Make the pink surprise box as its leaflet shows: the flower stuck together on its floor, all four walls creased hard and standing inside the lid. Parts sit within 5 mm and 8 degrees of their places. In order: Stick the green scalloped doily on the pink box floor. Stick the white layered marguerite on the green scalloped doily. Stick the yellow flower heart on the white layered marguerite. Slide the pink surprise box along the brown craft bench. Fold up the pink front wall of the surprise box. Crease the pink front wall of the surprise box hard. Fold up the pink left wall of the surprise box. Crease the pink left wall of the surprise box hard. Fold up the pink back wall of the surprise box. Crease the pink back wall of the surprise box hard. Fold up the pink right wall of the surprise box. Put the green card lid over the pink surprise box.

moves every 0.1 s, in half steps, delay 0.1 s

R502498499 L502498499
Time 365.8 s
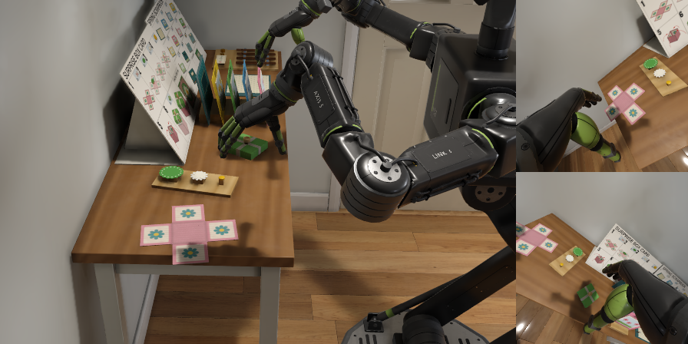C531 R516632602501600500400501503096t515488623i521606624m504606625r487607622l472604602e571614664 L497646517500600500600500497096t515512623i521394624m504394625r487393622l472396602e547623447

Lt507496501i500497499m500499500
Lt537474501i501491496m500491499r500496499
Lt558443487i503475486m500478495r498487495l497496497
Lt550418467i505470479m500461483r496472485l494491493
Lt510412453i505470475m500465479r496469480l490484486
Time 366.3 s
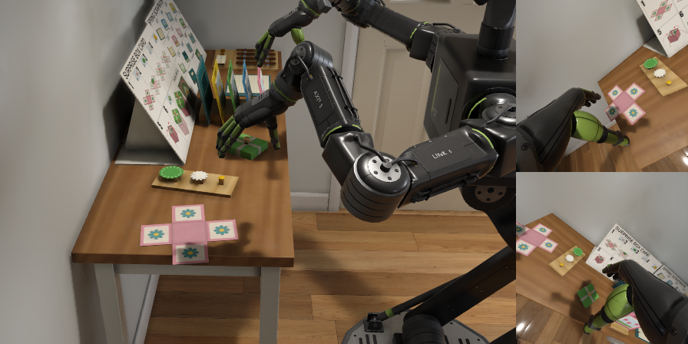C531 R515632602501600500400501503096t515488623i521606624m504606625r487607622l472604602e570614664 L497646516500600500600500497082t565475619i523379617m504378623r486384619l471395602e547623447

Lt485438464i503484485r497479484l491484485
Li501495495m501491491l494492492
Lt488490495i501499499m501499499
Lt493502505i501510509m500523516r500511510l499501501
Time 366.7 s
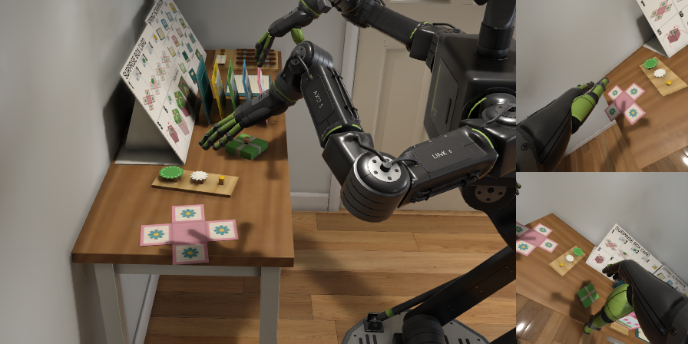C531 R515632602501600500400501503096t515488623i521606624m504606625r487607622l472604602e570614664 L497646517500600500600500497032t561400576i526359600m504348603r483358600l462381591e547623447

Lt491511513i502515513m500581519r503560521l502525513
Lt485518516i502527518m501606480r507599493l511566505
Lt479518512m501581444r507587450l517577471
Li500514507m501533445r505543438l512551450
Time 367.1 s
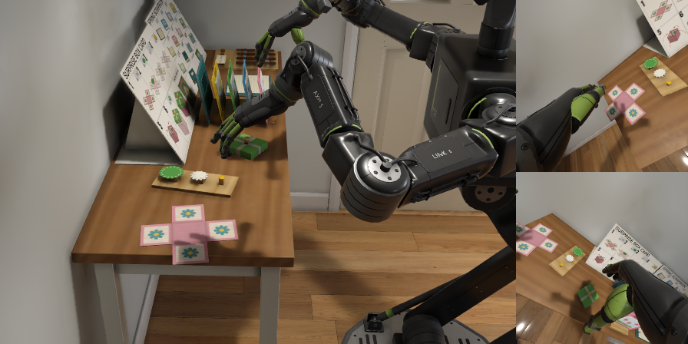C531 R515632602501600500400501503096t515488623i521606624m504606625r487607622l472604602e570614664 L497646517500600500600500497000t543415593i529384618m505456592r489456597l471448596e547623447

Lt490506501i500506503
Lt497503500m500499493l502500487
Lt499502501m500500497l501499496
Lt500502501
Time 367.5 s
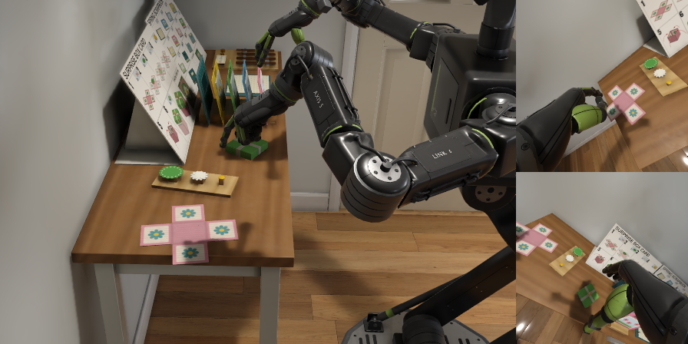C531 R515632602501600500400501503096t515488623i521606624m504606625r487607622l472604602e570614664 L497646516500600500600500497000t533421594i529390621m505460565r490462559l478463557e547623447

Ri501500500r500489501l500498501 Lm500500499
Ri502500500m501500500r500458494l502476507 Ll500500499
Ri502500500m502500500r502437467l506446496
Rm502500500r503449447l507439468
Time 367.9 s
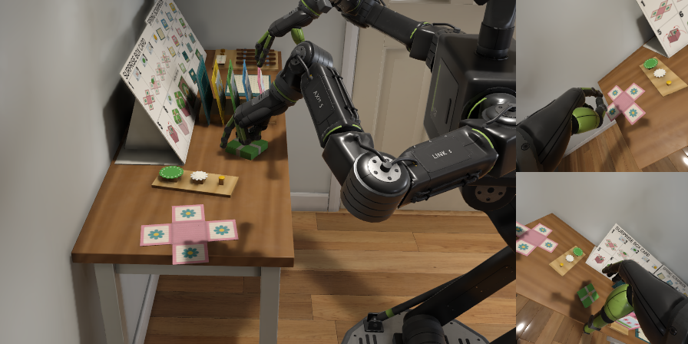C531 R515632602501600500400501503096t515488623i523605624m505606625r488563614l474577609e570614664 L497646516500600500600500497000t533422595i529390621m505460564r490462558l478462555e547623447

Rr502476456l505461455
Rl501489465
Rr500500496l500501484
Rr500500498l500501494
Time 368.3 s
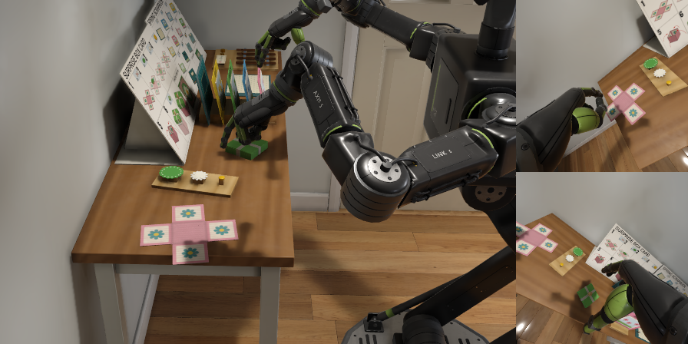C531 R515632602501600500400501503096t515488623i523606624m506606625r490539570l478539563e570614664 L497646516500600500600500497000t533422595i529390621m505460564r490462558l478463555e547623447

R503498498r500501496l501500497
R504500495497500500500
R506502488490500497500r500500498
R505504481484502495500r500500499
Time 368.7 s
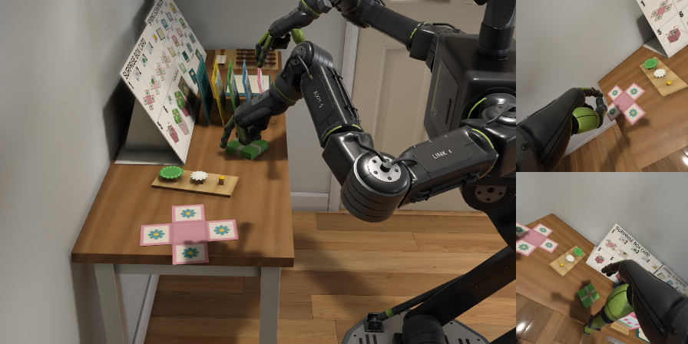C531 R516633601502600497400502503096t515488623i523606624m506606625r490540567l479539560e571615664 L497646516500600500600500497000t533422595i529390621m505460564r490462558l478463555e547623447

R508506474478502494500e504502502
R511508466473502491500e508504507
R514506459466504489500e509508508
R514504453459506486500e508512507
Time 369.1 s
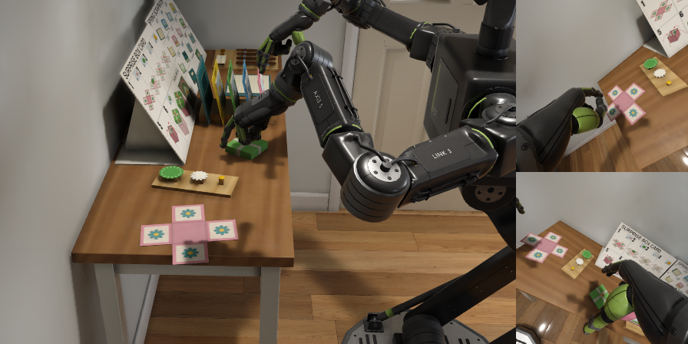C531 R517634594507598480400508504096t515488623i523606624m506606625r490540566l479539560e572616665 L497646517500600500600500497000t533422595i529390621m505460564r490462558l478463555e547623447

R518500448452508481500e508514507
R521494443447510478500e513510510
R522486440441514473500e512514509
R522476440434518468500e515514509
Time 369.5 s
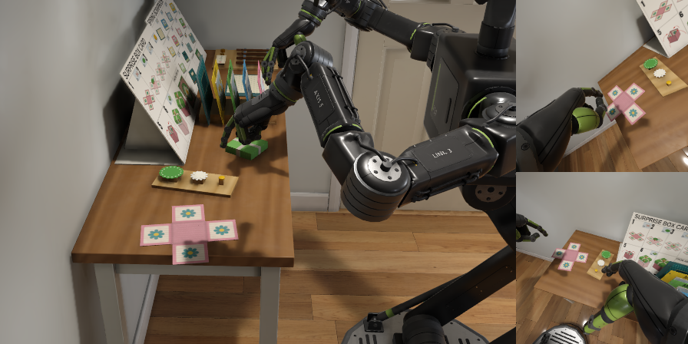C531 R521634582518582446403524505096t515488623i523606624m506606625r490540566l479539560e574618667 L497646517500600500600500497000t533422595i529390621m505460564r490462558l478463555e547624447

R520464444429522461500e516516511
R516454449426524454500e515518509
R510442457421526447500e517518512
R499432470419530441500e520514512
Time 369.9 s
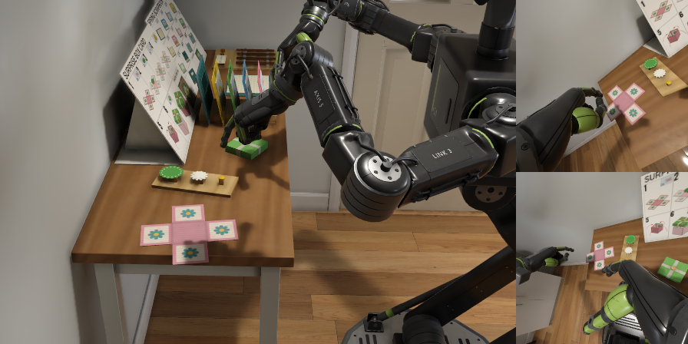C531 R525623568524536410416555500096t515488623i523606624m506606625r490540566l479539560e578622669 L497645517500600500600500497000t533422595i529390621m505460564r490462558l478463555e547623447

R486424485416532434500e523512513
R471422505412534426500
R459428519411532422500
R458438518415524417500e508514504
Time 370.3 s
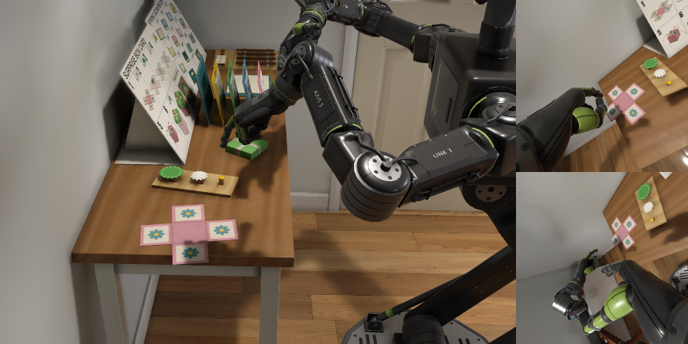C531 R518603568494460409455583467096t515488623i523606624m506606625r490540566l479539560e582625671 L497646517500600500600500497000t533422595i529390621m505460564r490462558l478463555e547623447

R455452510418516414500e492510496
R447468511418514411500e487512493
R438488518419514406500e487514493
R430508527421514402500
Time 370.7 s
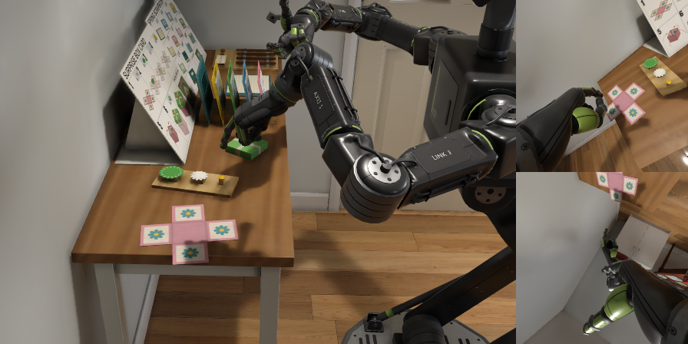C531 R506595572452434442495568427096t515488623i523606624m506606625r490540566l479539560e580627670 L497646516500600500600500497000t533422595i529390621m505460564r490462558l478463555e547623447

R427540529424516399500
R429562530427518397500
R438584528429520396500
R450604524430522394500e483514488
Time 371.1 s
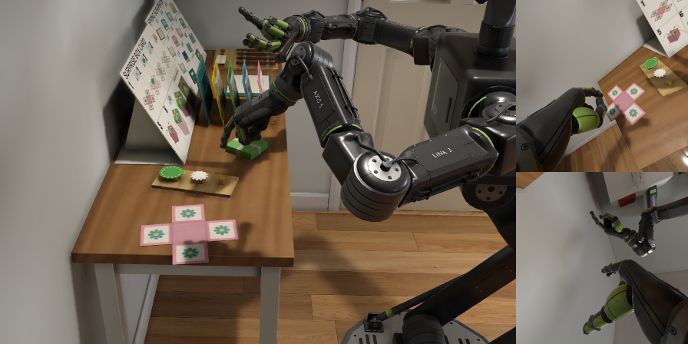C531 R488607581407469483514511402096t515488623i523606624m506606625r490540566l479539560e577629668 L497646517500600500600500497000t533422595i529390621m505460564r490462558l478463555e547623447

R465620514432524390500e483520488
R484620502432526390500e475514481
R496578495436528405500
R506518505450528430500
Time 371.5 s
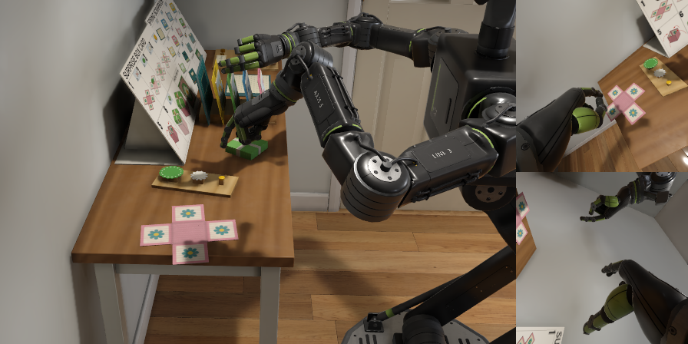C531 R482636584413550499476457413096t515488623i523606624m506606625r490540566l479539560e573632665 L497646517500600500600500497000t533422595i529390621m505460564r490462558l478463555e547624447

R517476515463526445500e489478496
R529466515468520449500e493482498
R539470508472516451500
R548472503478512452500
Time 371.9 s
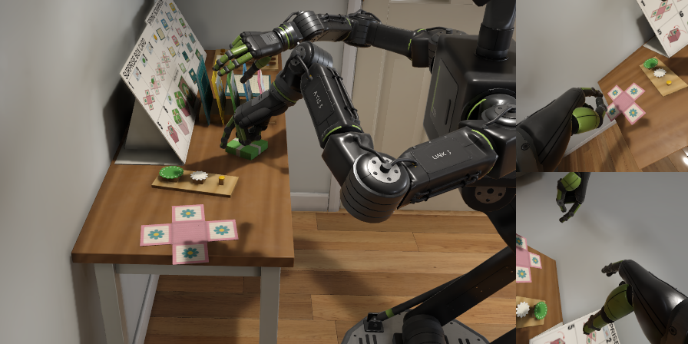C531 R487633586435576496447452430096t515488623i523606624m506606625r490540566l479539560e571628665 L497646516500600500600500497000t533422595i529390621m505460564r490462558l478463555e547624448

R554474498479508453500
R562474495483504455500e496482498
R565474492485502458500e495484496
R567476491489500460500e493484498
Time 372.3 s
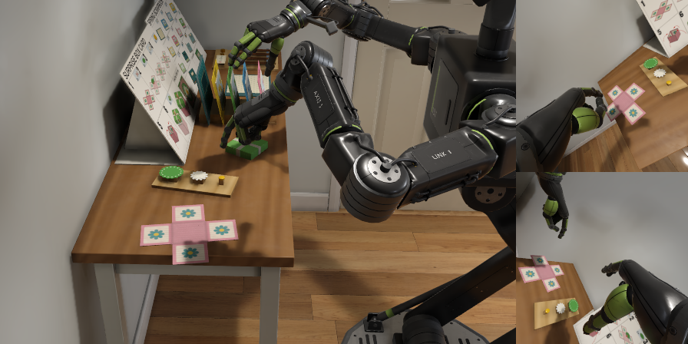C531 R502628585467593486427465441096t515488623i523606624m506606625r490540566l479539560e571623665 L497646517500600500600500497000t533422595i529390621m505460564r490462558l478463555e547623447

R566478494492498463500e495488496
R555486505499496470500
R529506533511494479500
R509522554519494485500
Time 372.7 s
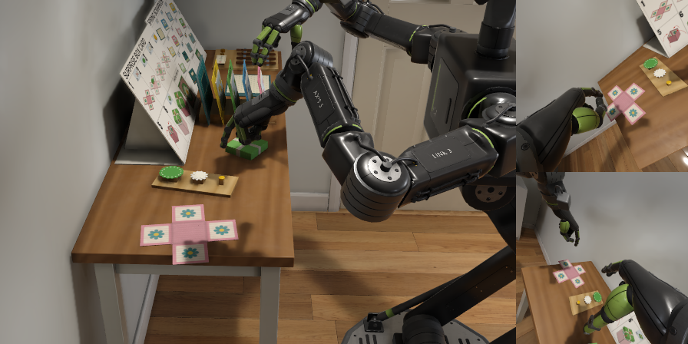C531 R513626588489598485423482439096t515488623i523606624m506606625r490540566l479539560e572621665 L497646516500600500600500497000t533422595i529390621m505460564r490462558l478463555e547623447

R504524558519492488500
R505520549515492491500
R505516539514494492500e504508505
R505512529509494493500
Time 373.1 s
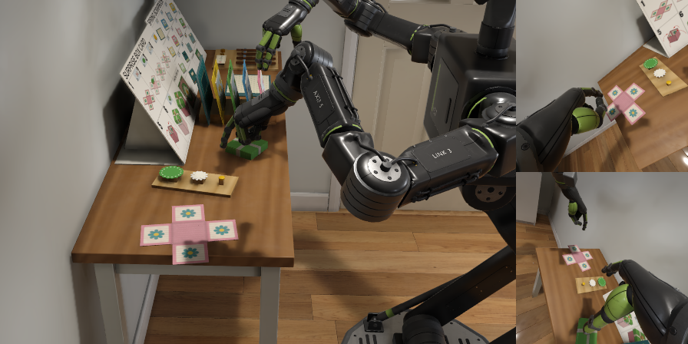C531 R514631598496600495425494434096t515488623i523606624m506606625r490540566l479539560e574622667 L497646517500600500600500497000t533422595i529390621m505460564r490462558l478463555e547623447

R505508519508496494500
R504502512
hold
hold
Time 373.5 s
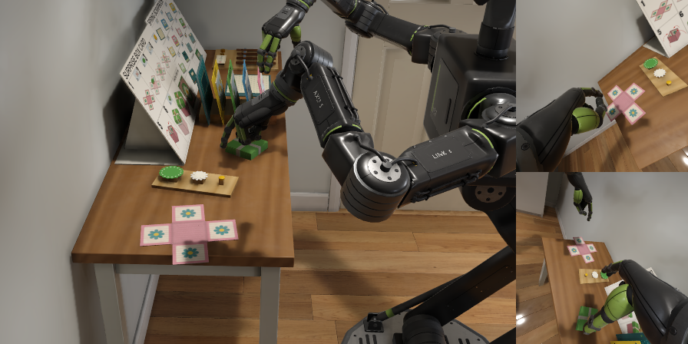C531 R515633602500600500427500432096t515488623i523606624m506606625r490540566l479539560e575622667 L497646517500600500600500497000t533422595i529390621m505460564r490462558l478463555e547623447

R503498498500498500500
hold
hold
B506504501
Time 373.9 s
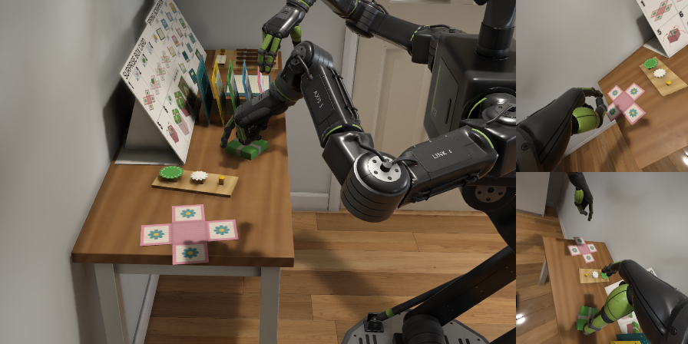C531 R515633602500600500427500431096t515488623i523606624m506606625r490540566l479539560e575622667 L497646517500600500600500497000t533422595i529390621m505460564r490462558l478463555e547623447

B517513504
B530522508
B538528510
B539529510
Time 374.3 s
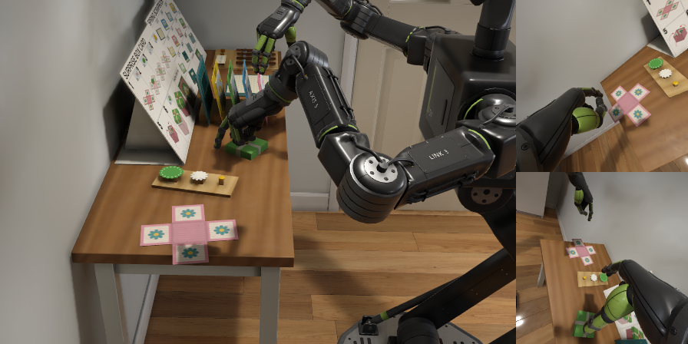C531 R507632595499600499428499430096t515488623i523606624m506606625r490540566l479539560e560622658 L490645509499600500600501499000t533422595i529390621m505460564r490462558l478463555e538624438

B533525508
B522516505
hold
hold
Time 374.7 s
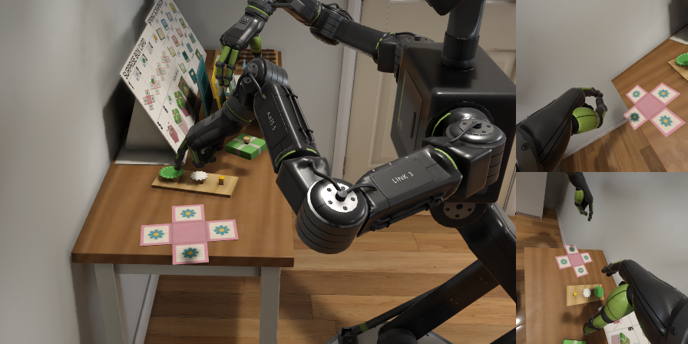C531 R490633582501600500430501429096t515488623i523606624m506606625r490540566l479539560e549622651 L476647495500600501600500501000t533422595i529390621m505460564r490462558l478463555e529623429

hold
hold
hold
hold
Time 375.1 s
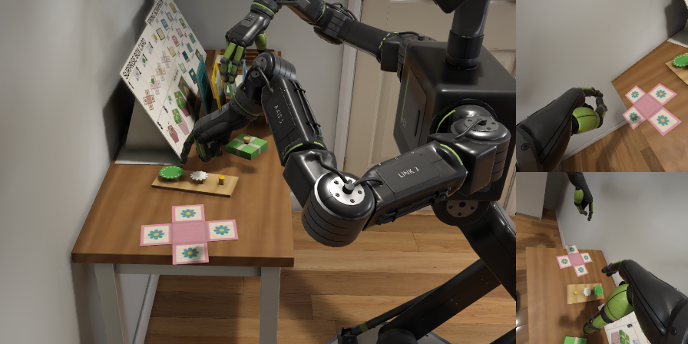C531 R493632584500600499430499429096t515488623i523606624m506606625r490540566l479539560e549622651 L478645498499600500600501501000t533422595i529390621m505460564r490462558l478463555e529623430

hold
hold
hold
hold
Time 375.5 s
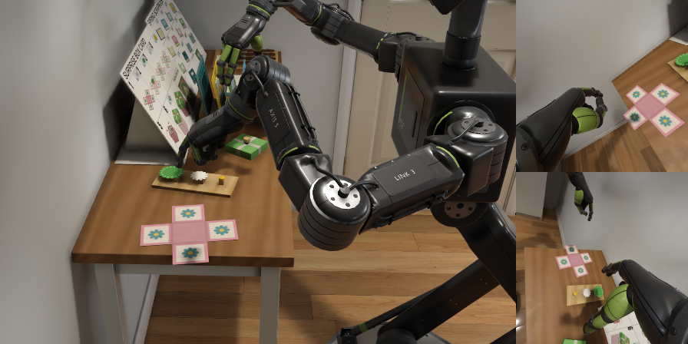C531 R492633583500600500430500429096t515488623i523606624m506606625r490540566l479539560e549622651 L477646497500600500600500501000t533422595i529390621m505460564r490462558l478463555e529623430

R492512499500498500500t500508501i500489501m500492500 L505512504501502504500
R479530499500496500500t500512501i500487501m500488500 L510528513501504507500
R463552498500492500500t500508501i501494500m500488500 L519548521501508512500
R452568500501490502500t500505500i501497500m500495500 L526562530502512519500
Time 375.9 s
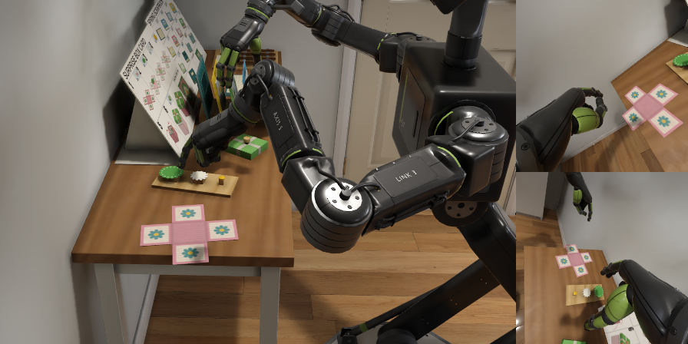C531 R489637584500600499431500427084t515497624i523594625m506597625r490540566l479539560e548625650 L478650499496600500600504499000t533422595i529390621m505460564r490462558l478463555e530627429

R446580502501490502500t500504500i500498500 L530576535503512523500
R441584503498488501500t500511501i499493501m500497500r500501498l500500498 L532582538504514525500
R440586501498488501500t500504500i500498500r500501500l500500499 L532586538504514525500
R442586500501488502500t500499500i500501500m500499500 L531584537504514525500e515556503
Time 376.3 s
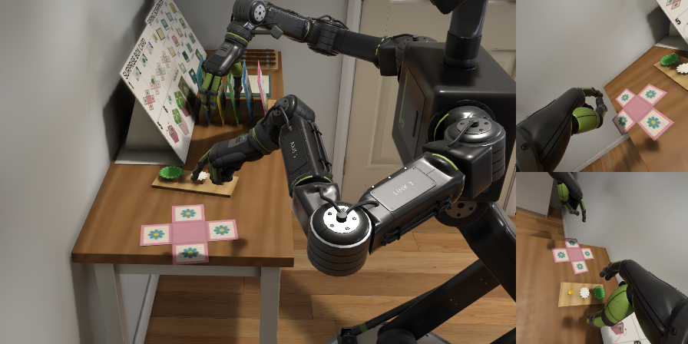C531 R477655584500600499438499422072t515505625i523590626m506593625r490540565l479539559e544633646 L484667507479598503597521489000t533422595i529390621m505460564r490462558l478463555e533640428

R440586501501488502500r500500501l500500501 L527580532503512523500
R440586501500488503500 L523576523502510519500
R442588500501488502500 L515570516501506512500
R442586500501490502500e467526455 L509564508
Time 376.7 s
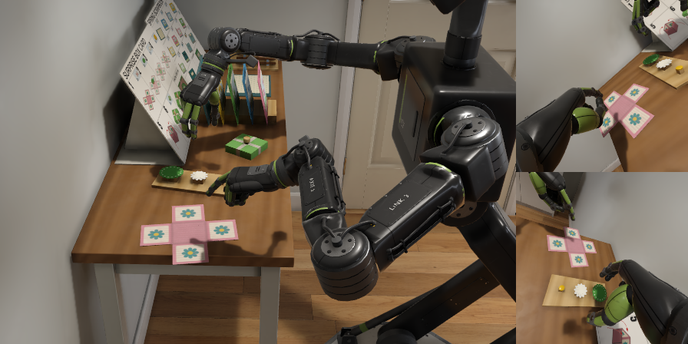C531 R463674585500600499446499416076t515502625i524592626m506592625r490540566l478539560e538641638 L488684514465594507592535482000t533422595i529390621m505460564r490462558l478463555e536651429

R443580499500492503500 L505562504
R449572499501494502500 L503560500
R462554499501496502500 L502548499e508516501
R476532501 L502534499
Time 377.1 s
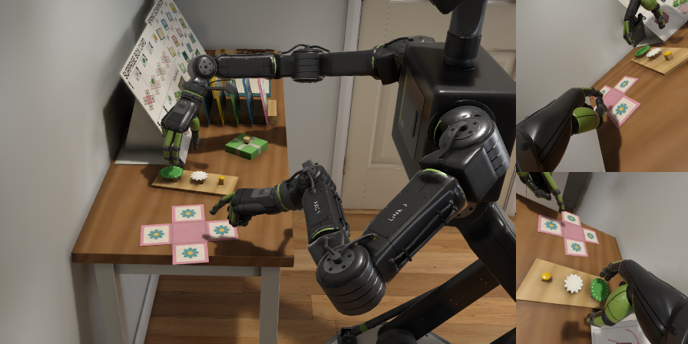C531 R451691585500600499451499413076t515502625i524592626m506592625r490540566l478539560e531646627 L489698515465593507591536481000t533422595i529390621m505460564r490462558l478463555e539657430

R490512500 L502514499
hold
hold
hold
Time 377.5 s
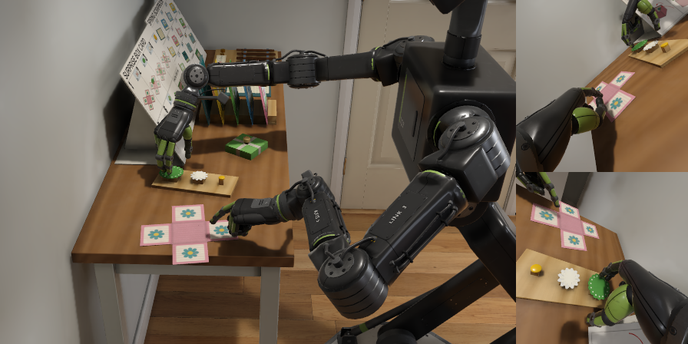C531 R449694585499600499451499413076t515502625i524592626m506592625r490540566l478539560e530646626 L489701515464593507591536481000t533422595i529390621m505460564r490462558l478463555e540658430

hold
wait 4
R503494498 L504496499
hold
hold
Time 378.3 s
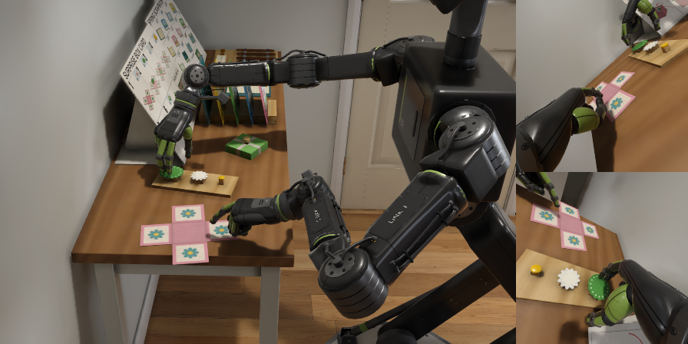C531 R449693585499600499451499413076t515502625i524592626m506592625r490540566l478539560e530646626 L489701514464593507591536481000t533422595i529390621m505460564r490462558l478463555e540658430

hold
R499502506
R500508510
R501512507
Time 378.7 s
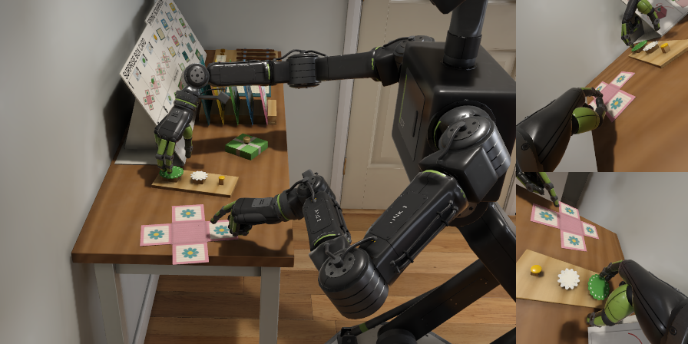C531 R448694586499600499451499413076t515502625i524592626m506592625r490540566l478539560e530646626 L489701514464593507591536481000t533422595i529390621m505460564r490462558l478463555e540658430

R502512503
R502508499
hold
hold
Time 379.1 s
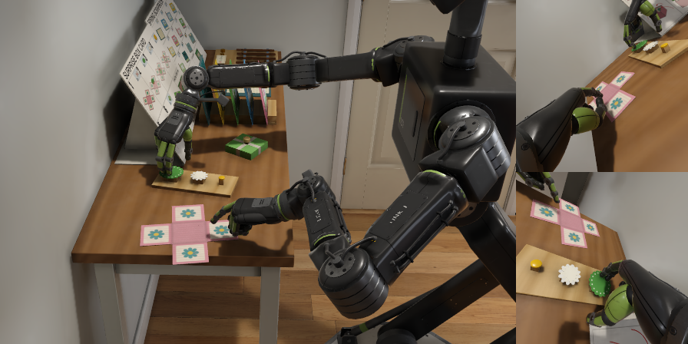C531 R448696586499600499451498413075t515502625i524592626m506592625r490540566l478539560e530647625 L489701514464593507591536481000t533422595i529390621m505460564r490462558l478463555e540658430

hold
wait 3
R502494496m500502501
R499488493
R492488481m500501500
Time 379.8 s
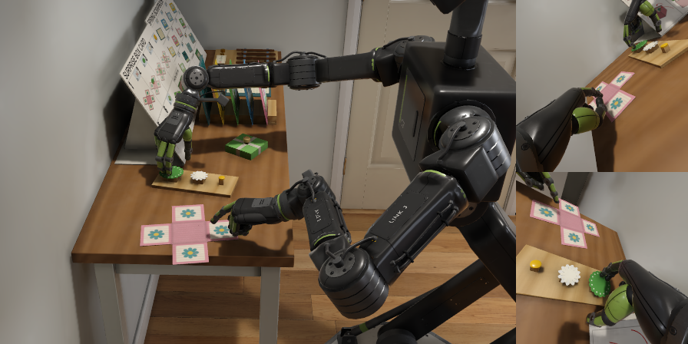C531 R448695586499600499451498413076t515502625i524592626m506593626r490540566l478539560e530647625 L489701515465593507591536481000t533422595i529390621m505460564r490462558l478463555e540658430

R488494471m500499500 L502498499
R487496470
R489498476500500500500m500499500
R495500486
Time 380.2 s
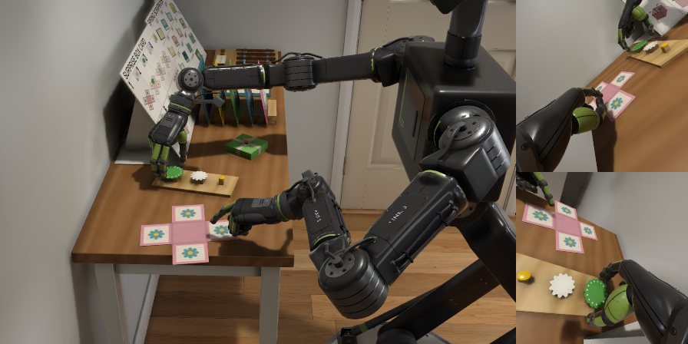C531 R444695580499600499451499413076t515501625i524592626m506592626r490540566l478539560e527646620 L489701514464593507591536481000t533422595i529390621m505460564r490462558l478463555e540658430

R499506496
R502512499
R503516500
R503510500
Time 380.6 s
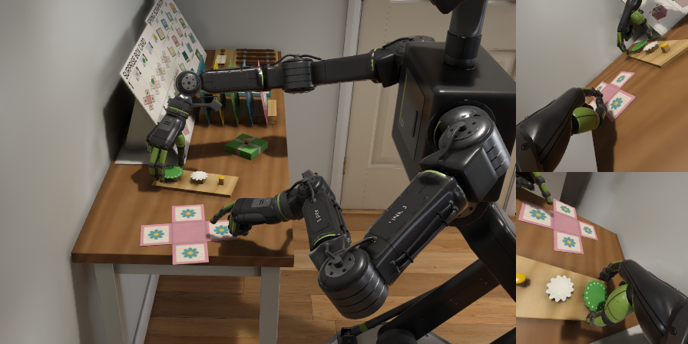C531 R444697580499600499451499413076t515501625i524592626m506592626r490540566l478539560e526647618 L489701514464593507591536481000t533422595i529390621m505460564r490462558l478463555e540658430

hold
hold
Rt500505500i500495500m500494500
Rt500501500i501500500m500499500
Rt500502500i500499500r500500499l501500499
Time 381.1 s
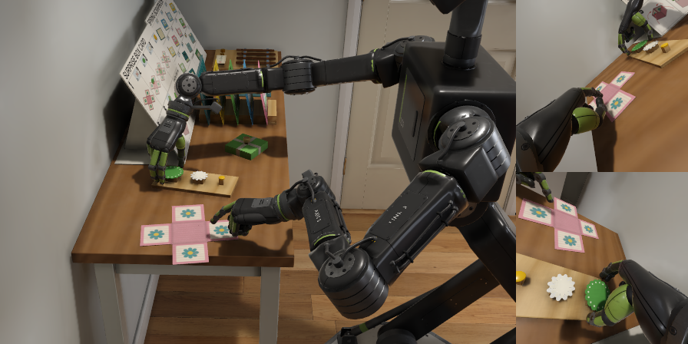C531 R444698580499600499451498413071t515504625i524591626m506590626r490540566l478539560e526647618 L489701514464593507591536481000t533422595i529390621m505460564r490462558l478463555e540658430

Rt500504500i500496500m500495500r500499500l501500500
Rt500504500i500491500m500495500r500499500
Rt500504500i500496500m500495500r500500501
Rt500504500i500496500m500496500
hold
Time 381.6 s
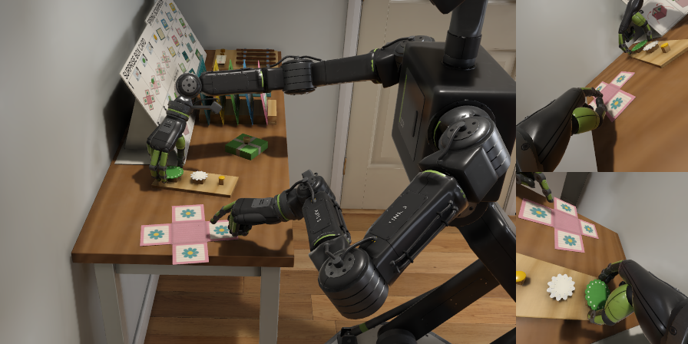C531 R444698580499600499451499413062t515508625i524584626m506584626r490540566l479539560e526647618 L489701514464593507591536481000t533422595i529390621m505460564r490462558l478463555e540658430

Rt500501500i500499500m500499500r500500499
Rt500501500i500499500m500499500r500500498l500500499
Rt500502500l500500498
Rr500501498
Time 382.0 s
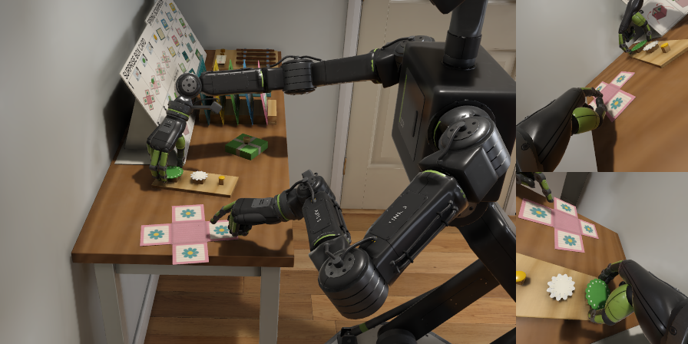C531 R444698580499600499451498413059t515509625i524583626m506583626r490540565l479539559e526647618 L489701514464593507591536481000t533422595i529390621m505460564r490462558l478463555e540658430

Ri500498500
hold
hold
R502494499m500499500
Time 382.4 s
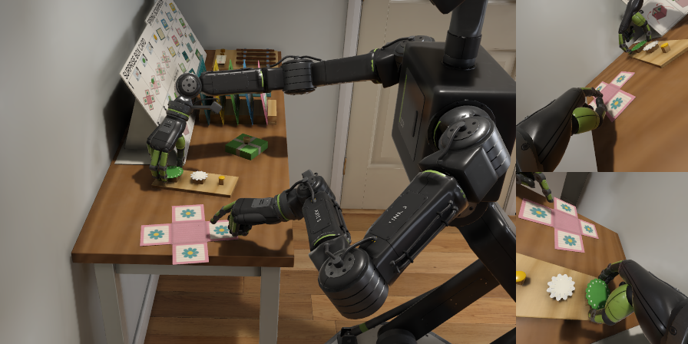C531 R444698580499600499451498413059t515509625i524583626m506583626r490541564l479539558e526647618 L489701514464593507591536481000t533422595i529390621m505460564r490462558l478463555e540658430

R502490499
R503484500l500501499
R503482500r500500499
R503478500
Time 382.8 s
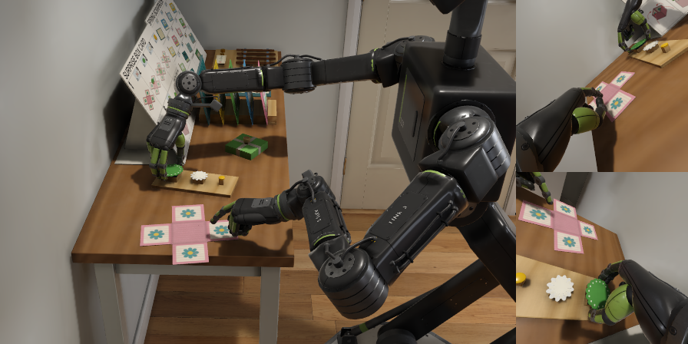C531 R444695580499600499451499413058t515509625i524583626m506582626r490541564l479540557e526646619 L489701514464593507591536481000t533422595i529390621m505460564r490462558l478463555e540658430

R502478499
R502486499
R503494498t500502500i500499500m500499500
hold
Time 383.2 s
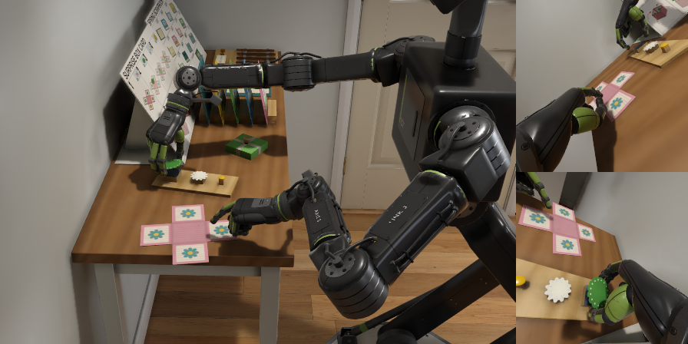C531 R444693580499600499451498413056t515510625i524582626m506582626r490541563l479540557e526645619 L489701514464593507591536481000t533422595i529390621m505460564r490462558l478463555e540658430

R503498500
Rt500502500i500498500m500498500
hold
hold
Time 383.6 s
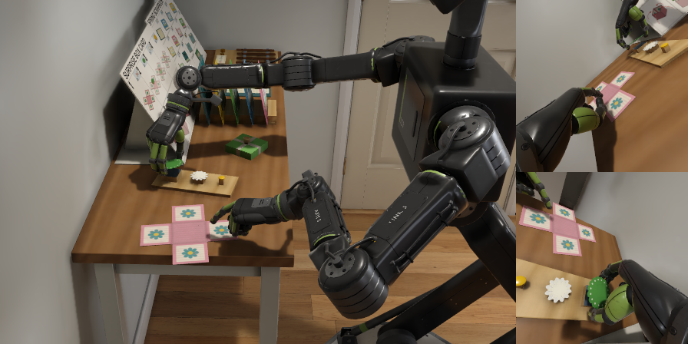C531 R444693580499600499451499413054t515511625i524581626m506580626r490541563l479540557e526645619 L489701514464593507591536481000t533422595i529390621m505460564r490462558l478463555e540658430

Rl500500501
Rr500500501
Rt500501500
hold
R503500500500496500500
R503504500500490500500
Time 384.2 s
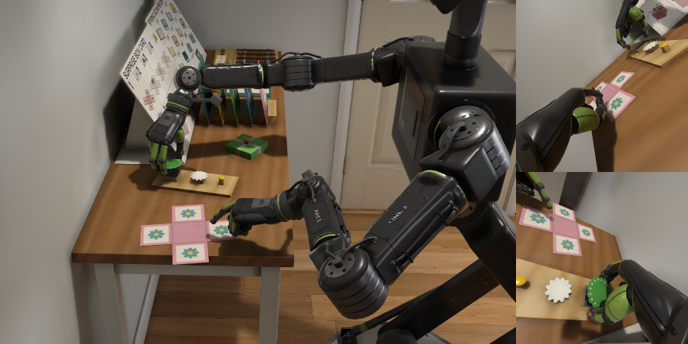C531 R444693580499600499451499413054t515511625i524581626m506580626r490541564l478540558e526645619 L489701514464593507591536481000t533422595i529390621m505460564r490462558l478463555e540658430

R504506499500486500500r500500501l501499501
R503508500500484500500
R503508500500486500500
R502508499500490500500
